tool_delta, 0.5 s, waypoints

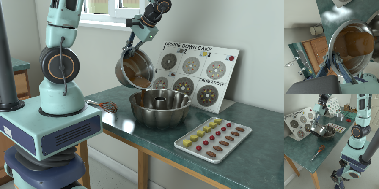R -67 222 1128, -49 78 40, 61 63 -49, 10. Base. Camera 473, 0 34 94, 100 0 0

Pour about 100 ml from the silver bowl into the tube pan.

R499500494503499501490 B500500500
